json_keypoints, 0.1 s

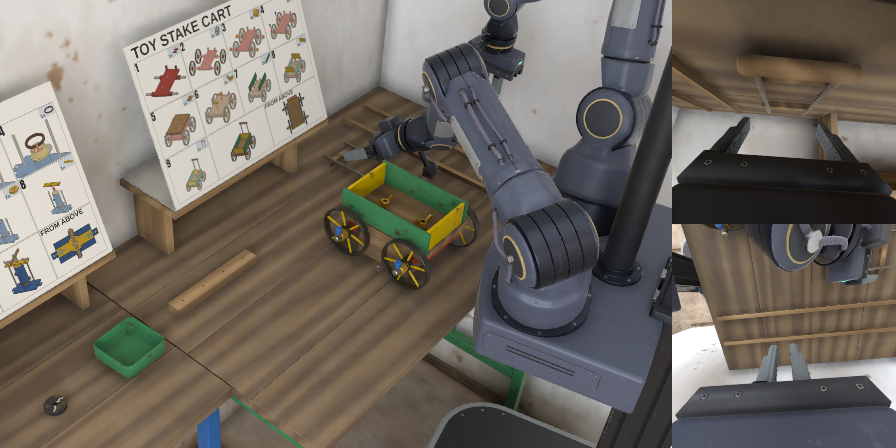R 331 -341 1000, 0 0 -100, 98 -22 0, 17. L 554 -243 859, 80 -17 -57, 21 98 0, 96. Base. Camera -66 1248 1967, 32 -70 -64, -89 -45 6
{"right": {"points": [331.6, -341.0, 1120.4, 313.4, -337.2, 1000.5, 349.3, -345.1, 1000.4]}, "left": {"points": [458.0, -222.4, 927.5, 566.4, -186.5, 858.8, 541.8, -299.6, 858.4]}, "base": [0.0, 0.0, 0.000]}

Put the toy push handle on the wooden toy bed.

{"right": {"points": [331.9, -338.3, 1120.5, 313.6, -334.6, 1000.6, 349.5, -342.6, 1000.5]}, "left": {"points": [458.2, -219.8, 928.5, 566.5, -183.9, 859.8, 542.0, -297.1, 859.4]}, "base": [0.0, -0.1, 0.000]}
